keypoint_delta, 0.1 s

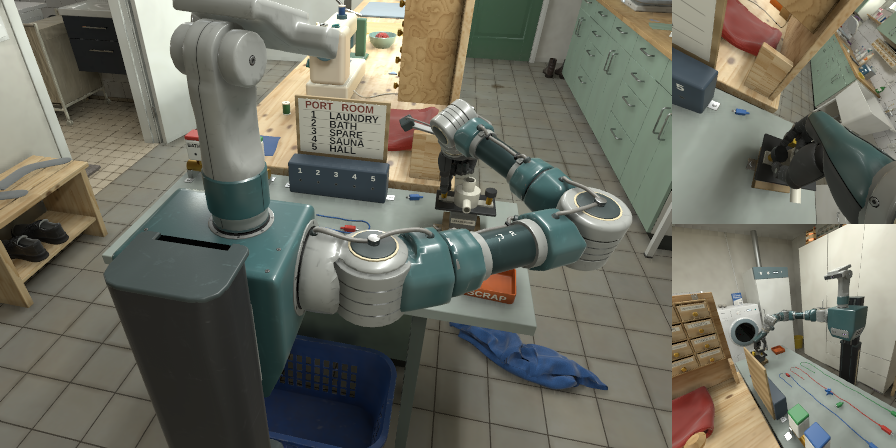R 262 551 938, -1 100 0, 45 0 89, 12, tips 15 27 124, 16 67 125, 7 43 66, -10 40 59, -22 40 54. Base. Camera 1558, 0 58 82, 100 0 0

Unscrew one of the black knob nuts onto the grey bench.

R499501501493499512508500486t501507499i500495499m500500507r500500506l501499505 B500500500
